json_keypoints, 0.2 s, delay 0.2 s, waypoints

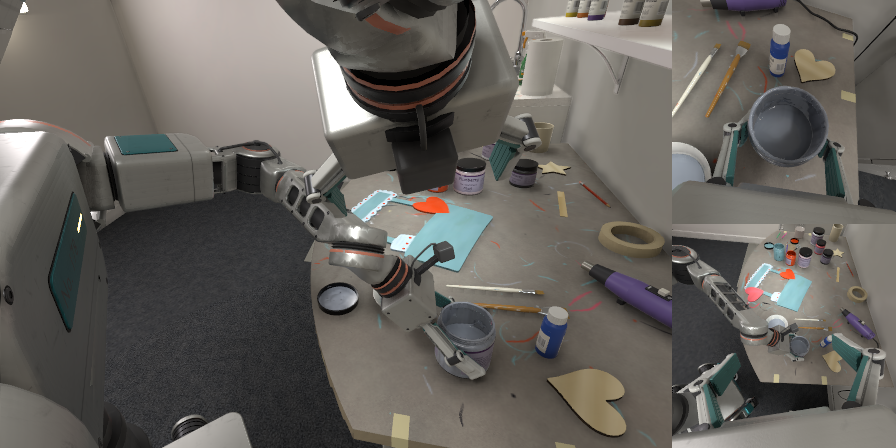R 480 -167 387, 47 49 -73, 84 -51 20, 144. L 623 -144 42, 53 -42 -74, -62 -78 0, 88. Camera 272 -412 546, 37 77 -52, 87 -48 -9
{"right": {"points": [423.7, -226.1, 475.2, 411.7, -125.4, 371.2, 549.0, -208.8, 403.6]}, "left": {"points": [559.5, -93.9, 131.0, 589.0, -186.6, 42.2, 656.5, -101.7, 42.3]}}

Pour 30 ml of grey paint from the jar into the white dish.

{"right": {"points": [423.4, -226.2, 475.3, 411.5, -125.3, 371.4, 548.8, -208.8, 403.8]}, "left": {"points": [559.6, -95.2, 123.7, 590.4, -186.6, 35.1, 655.6, -104.6, 35.1]}}
